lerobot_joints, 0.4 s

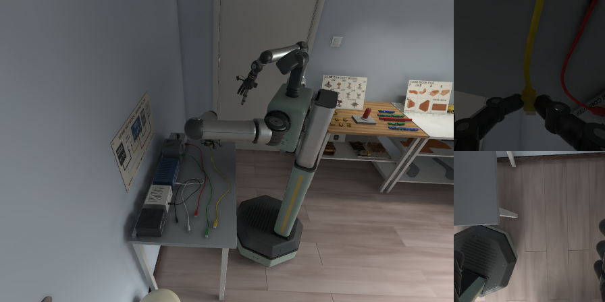R joints -9 119 33 141 -64 21 -134, 411 -276 309, 30 13 -95, 43 -91 0, 126, tips 0 -75 145, 23 74 147, 0 74 147, -23 74 147. L joints 98 37 -114 121 -47 -19 29, 503 55 91, 32 -33 -89, 74 67 2, 9, tips 0 14 144, 23 -81 144, 0 -13 146, -23 -82 144. Torso joints 674. Base. Camera -70 1124 1016, 29 -72 -63, -91 -41 5
{"right_j1.pos": -8.5, "right_j2.pos": 118.5, "right_j3.pos": 33.0, "right_j4.pos": 140.6, "right_j5.pos": -64.4, "right_j6.pos": 21.4, "right_j7.pos": -133.5, "right_grip.pos": 100, "right_thumb_x.pos": 0.0, "right_thumb_y.pos": -75.3, "right_thumb_z.pos": 145.1, "right_index_x.pos": 23.0, "right_index_y.pos": 73.6, "right_index_z.pos": 146.7, "right_middle_x.pos": 0.0, "right_middle_y.pos": 73.6, "right_middle_z.pos": 146.7, "right_ring_x.pos": -23.0, "right_ring_y.pos": 73.6, "right_ring_z.pos": 146.7, "left_j1.pos": 97.8, "left_j2.pos": 36.8, "left_j3.pos": -113.7, "left_j4.pos": 120.6, "left_j5.pos": -47.4, "left_j6.pos": -19.3, "left_j7.pos": 28.8, "left_grip.pos": 7, "left_thumb_x.pos": 0.0, "left_thumb_y.pos": 13.6, "left_thumb_z.pos": 144.4, "left_index_x.pos": 23.0, "left_index_y.pos": -81.0, "left_index_z.pos": 144.1, "left_middle_x.pos": 0.0, "left_middle_y.pos": -12.6, "left_middle_z.pos": 146.0, "left_ring_x.pos": -23.0, "left_ring_y.pos": -82.3, "left_ring_z.pos": 143.6, "t1.pos": 674.5, "forward.pos": 0.0, "left.pos": 0.0, "turn_left.pos": 0.0}

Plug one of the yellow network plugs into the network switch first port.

{"right_j1.pos": -8.6, "right_j2.pos": 118.5, "right_j3.pos": 33.0, "right_j4.pos": 140.6, "right_j5.pos": -64.3, "right_j6.pos": 21.3, "right_j7.pos": -133.5, "right_grip.pos": 100, "right_thumb_x.pos": 0.0, "right_thumb_y.pos": -75.3, "right_thumb_z.pos": 145.1, "right_index_x.pos": 23.0, "right_index_y.pos": 73.6, "right_index_z.pos": 146.8, "right_middle_x.pos": 0.0, "right_middle_y.pos": 73.6, "right_middle_z.pos": 146.8, "right_ring_x.pos": -23.0, "right_ring_y.pos": 73.6, "right_ring_z.pos": 146.8, "left_j1.pos": 98.6, "left_j2.pos": 44.1, "left_j3.pos": -115.0, "left_j4.pos": 124.4, "left_j5.pos": -51.8, "left_j6.pos": -25.6, "left_j7.pos": 41.7, "left_grip.pos": 0, "left_thumb_x.pos": 0.0, "left_thumb_y.pos": -2.4, "left_thumb_z.pos": 137.3, "left_index_x.pos": 23.0, "left_index_y.pos": -80.6, "left_index_z.pos": 144.4, "left_middle_x.pos": 0.0, "left_middle_y.pos": 12.0, "left_middle_z.pos": 133.7, "left_ring_x.pos": -23.0, "left_ring_y.pos": -81.7, "left_ring_z.pos": 143.9, "t1.pos": 675.7, "forward.pos": 0.0, "left.pos": 0.0, "turn_left.pos": 0.0}
